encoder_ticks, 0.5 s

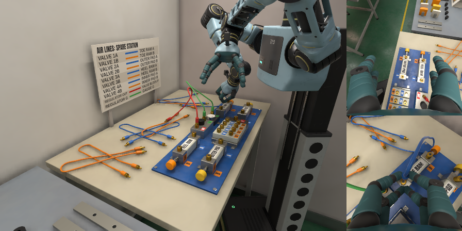R joints 118 1 -128 136 -81 81 106, 253 -164 122, 16 -60 -79, -97 -26 0, 7, tips 19 -10 129, 19 14 130, -19 5 131, -19 -4 131. L joints 142 29 -117 131 -70 102 64, 346 203 314, 22 60 -77, 94 -35 0, 112, tips 19 66 131, 19 -66 131, -19 -66 131, -19 66 131. Torso joints 772. Base. Camera 506 908 495, 1 -92 -40, -100 -1 -2
3390,2062,589,3595,1122,2968,3249,7,19,-10,129,19,14,130,-19,5,131,-19,-4,131,3668,2383,713,3542,1250,3208,2778,112,19,66,131,19,-66,131,-19,-66,131,-19,66,131,772,0,0,2048

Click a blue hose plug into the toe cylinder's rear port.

3364,2091,576,3568,1115,2938,3187,0,19,19,111,19,-31,91,-19,-39,89,-19,39,88,3668,2383,713,3542,1250,3208,2778,112,19,66,131,19,-66,131,-19,-66,131,-19,66,131,772,0,0,2048
